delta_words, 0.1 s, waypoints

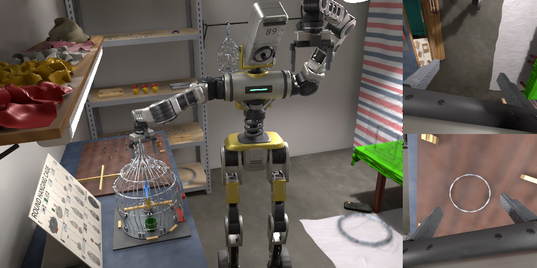R -320 721 1507, 0 100 0, -74 0 -67, 110. L 363 260 1179, 0 100 0, 100 0 0, 110. Base. Camera 791, -2 38 92, 100 6 0

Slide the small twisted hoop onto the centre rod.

R down 30 tipaway 0 open 1 L right 0 B500500500
